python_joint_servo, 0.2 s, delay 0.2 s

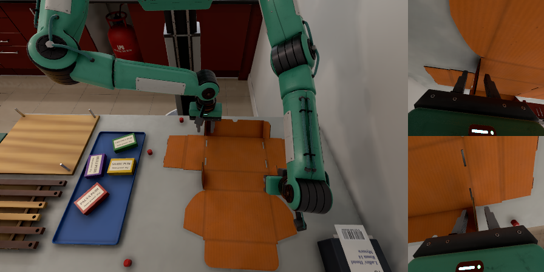R joints 64 6 -107 93 -120 75 -78, 420 81 44, 3 -1 -100, -11 -99 0, 40. L joints 53 13 -44 31 45 -107 4, 638 293 35, -53 5 -85, -10 -100 0, 40. Torso joints 786. Base. Camera 868 48 619, -58 4 -81, 6 100 0
right.servo_j([1.115, 0.100, -1.863, 1.629, -2.096, 1.303, -1.354])
right.gripper.move(0.040)
left.servo_j([0.928, 0.228, -0.775, 0.546, 0.786, -1.875, 0.068])
left.gripper.move(0.040)
torso.move(0.786)
base.move(0.000, 0.000, 0.000)

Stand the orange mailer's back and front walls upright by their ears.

right.servo_j([1.117, 0.008, -2.035, 1.763, -2.546, 1.499, -0.991])
left.servo_j([0.930, 0.226, -0.775, 0.538, 0.785, -1.871, 0.064])
torso.move(0.787)
